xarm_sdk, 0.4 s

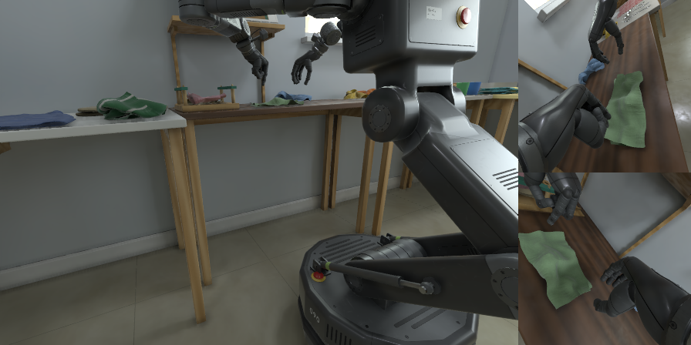R 573 -50 882, 10 6 -99, 88 47 11, 38, tips 15 20 125, 21 73 125, 4 74 125, -12 74 122, -27 75 109. L 563 151 879, 5 -9 -100, -49 87 -10, 0, tips 21 -44 80, 17 -48 124, 6 -44 74, -10 -40 66, -22 -39 60. Base. Camera -452 625 848, 87 -38 -32, -41 -91 -3
right.set_servo_cartesian([572.6, -50.4, 881.7, 173.5, -0.1, 118.2])
right.set_gripper_position(337)
right.move_thumb(15.0, 20.1, 124.5)
right.move_index(20.7, 72.6, 125.5)
right.move_middle(3.9, 73.6, 125.2)
right.move_ring(-12.3, 74.0, 121.8)
right.move_little(-27.3, 74.9, 109.3)
left.set_servo_cartesian([562.8, 151.3, 878.5, -174.4, -0.1, -150.8])
left.set_gripper_position(0)
left.move_thumb(20.9, -44.1, 80.4)
left.move_index(17.4, -47.8, 124.4)
left.move_middle(5.9, -43.6, 74.3)
left.move_ring(-10.1, -40.1, 66.2)
left.move_little(-22.3, -38.6, 59.9)
base.move(0.0, 0.0, 0.0)

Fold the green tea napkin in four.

right.set_servo_cartesian([554.7, 5.3, 870.0, 176.1, -0.1, 116.9])
right.set_gripper_position(312)
right.move_thumb(15.0, 21.9, 124.5)
right.move_index(20.8, 71.2, 125.5)
right.move_middle(3.9, 71.9, 125.2)
right.move_ring(-12.3, 72.0, 121.8)
right.move_little(-27.0, 75.0, 109.4)
left.set_servo_cartesian([577.5, 175.8, 872.1, -173.1, 0.2, -148.0])
left.move_thumb(20.8, -44.1, 80.4)
left.move_index(17.6, -48.2, 124.1)
left.move_middle(5.9, -43.6, 74.2)
left.move_ring(-10.1, -40.3, 66.7)
left.move_little(-22.3, -38.6, 59.8)
base.move(0.1, 0.1, 0.0)
